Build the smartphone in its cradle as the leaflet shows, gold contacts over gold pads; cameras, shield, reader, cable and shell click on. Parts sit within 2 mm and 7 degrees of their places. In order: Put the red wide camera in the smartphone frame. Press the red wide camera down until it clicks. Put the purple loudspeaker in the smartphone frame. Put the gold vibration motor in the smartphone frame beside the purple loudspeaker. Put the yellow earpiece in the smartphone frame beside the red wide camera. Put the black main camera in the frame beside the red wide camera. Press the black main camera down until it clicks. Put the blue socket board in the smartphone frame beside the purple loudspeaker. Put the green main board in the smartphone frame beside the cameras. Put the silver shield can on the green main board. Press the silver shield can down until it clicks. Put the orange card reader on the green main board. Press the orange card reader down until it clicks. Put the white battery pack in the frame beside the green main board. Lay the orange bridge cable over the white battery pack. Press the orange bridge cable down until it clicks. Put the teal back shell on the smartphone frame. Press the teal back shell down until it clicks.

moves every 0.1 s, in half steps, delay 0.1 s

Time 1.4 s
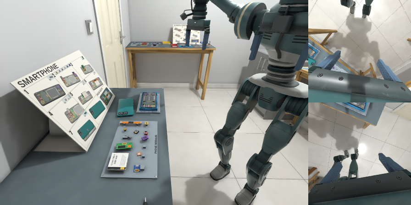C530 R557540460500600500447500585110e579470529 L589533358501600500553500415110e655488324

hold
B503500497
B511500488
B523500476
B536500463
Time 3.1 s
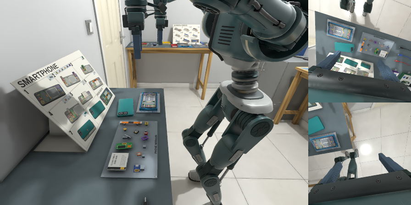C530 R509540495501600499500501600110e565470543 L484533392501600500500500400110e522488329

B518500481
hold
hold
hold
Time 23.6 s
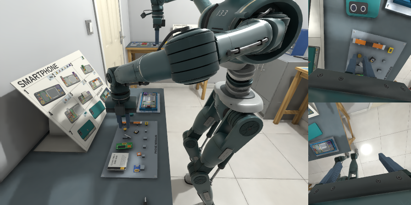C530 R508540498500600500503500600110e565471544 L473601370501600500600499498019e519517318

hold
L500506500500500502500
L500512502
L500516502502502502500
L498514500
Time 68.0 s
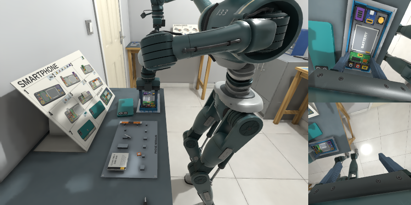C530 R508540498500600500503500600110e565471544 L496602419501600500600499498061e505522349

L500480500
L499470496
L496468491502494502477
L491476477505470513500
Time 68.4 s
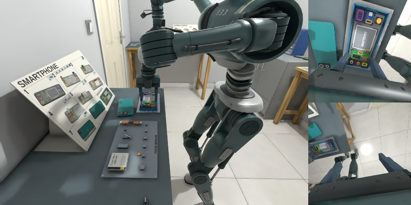C530 R508540498500600500503500600110e565471544 L496597418500600500600500498061e505520348

L484488462507446526500
L478496452509432535500
L477498448511428535500
L477498446511428535500
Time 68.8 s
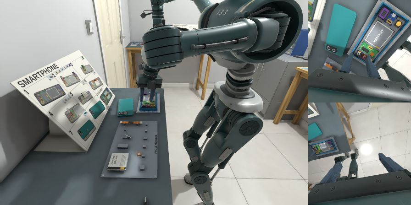C530 R508540498500600500503500600110e565471544 L492595409478597501588520543038e508518337

L478498442511430535500
L478498442511428535500
L478496440511428535500
L478496440509428535500e511524488
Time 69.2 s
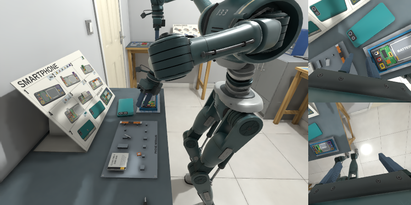C530 R508540498500600500503500600110e565471544 L487594397456589491550533580038e512523330

L481496438509428535500e508520493
L482496441511428535500
L483496439511428535500
L485496437511428535500e496502509
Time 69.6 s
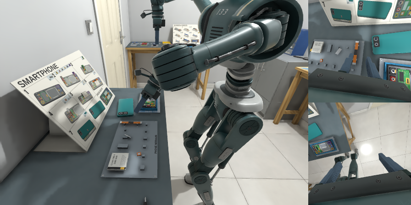C530 R508540498500600500503500600110e565471544 L484593386445579473501533594038e513526329

L487498436509428535500e481470520
L486496440509428535500e476456527
L488498440511428535500e482470525
L490498443511430535500e490488516
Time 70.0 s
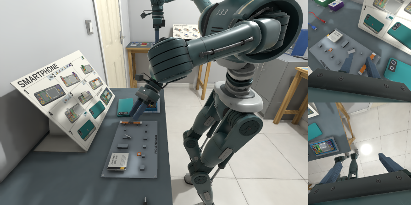C530 R508540498500600500503500600110e565471544 L481593373446568450448520583038e511523332

L493506447509432533500e498514508
L496522460507450524500e503530505
L498538473503472513500e503528503
L499546485503488505500
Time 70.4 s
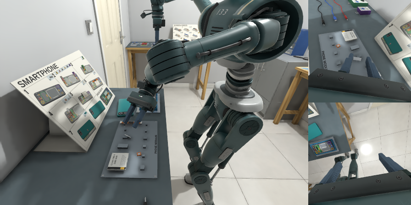C530 R508540498500600500503500600110e565471544 L479597362458561433416501554038e511526335

L499544496502496502500
L500530500
hold
hold
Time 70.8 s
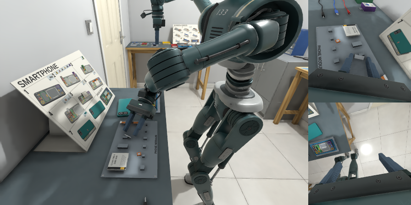C530 R508540498500600500503500600110e565471544 L479603362459561432415500552038e511529336

hold
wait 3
L497504495501500496500
L494506490
L492508488501498496500
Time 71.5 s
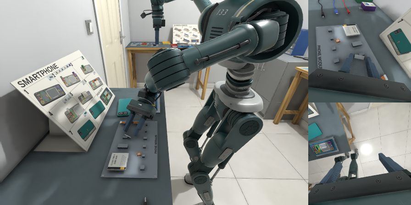C530 R508540498500600500503500600110e565471544 L479603361459562433415501552038e511529335

L494508490
L497506495
hold
L500500500
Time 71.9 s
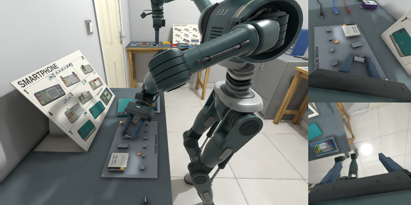C530 R508540498500600500503500600110e565471544 L478605360461562432414502552038e511529335

L500500500500500500488
hold
hold
hold
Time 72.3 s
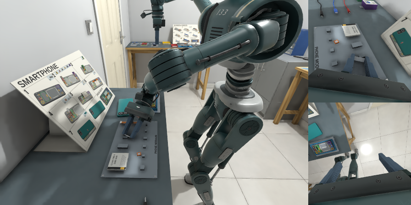C530 R508540498500600500503500600110e565471544 L478605360461562432414502552029e511529335

hold
L500500500500500500496
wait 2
L500490500
L500478500
L500460500
L501450504498504498500
L501452516498518491500
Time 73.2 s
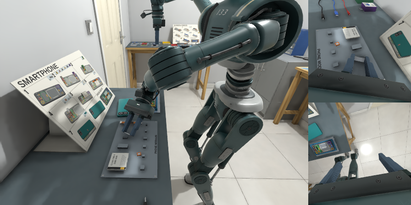C530 R508540498500600500503500600110e565471544 L478599360460562433415502552029e511526333

L503464531495534485500
L506480548493554474500
L508494559491568467500e492466508
L510502566490576463500e492462508
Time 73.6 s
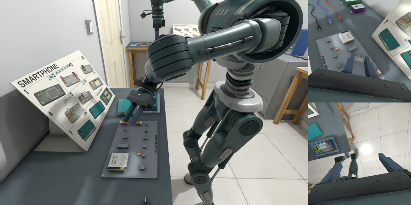C530 R508540498500600500503500600110e565471544 L478593366453565441429512570029e511521333

L512504568490576463500e492462507
Re500502500 L514504568492576463500e497466505
L514504568492576463500e498470502
L514504567492576463500e498466508
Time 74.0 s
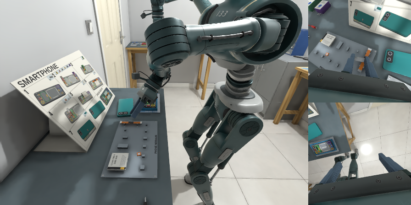C530 R508539498500600500503500600110e565471544 L481593381446577467489532594029e509512335

L518508567490576463500e496468509
L520504568490576463500e495466511
L520502566492576463500e496468520
L523504564492578463500
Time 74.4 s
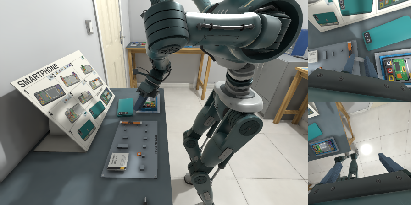C530 R508540498500600500503500600110e565471544 L485594395456589489547533582029e508505338

L521502564490578463500
L523502564490578463500
L523504562490576463500
L522502558492576463500
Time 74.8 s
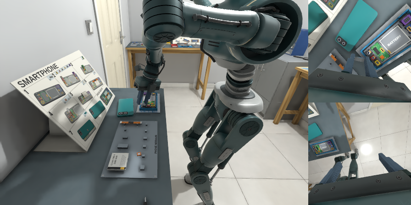C530 R508540498500600500503500600110e565472544 L490595409479598501589519541029e506502345

L521506552492572463500
L517520534495550474500
L510532519498524489500
L505526507498508498500
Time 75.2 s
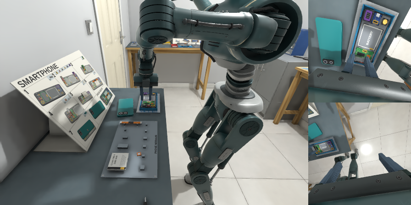C530 R508540498500600500503500600110e565472544 L493598418501600501600499500029e504507353

hold
hold
hold
hold
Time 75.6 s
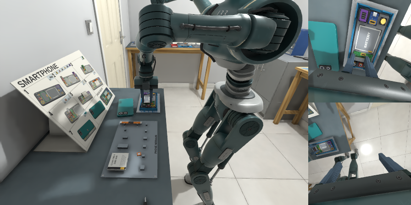C530 R508540498500600500503500600110e565472544 L494600418501600500600499498029e504508354

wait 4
L500502500502500500500
L500502502504498501500
hold
hold
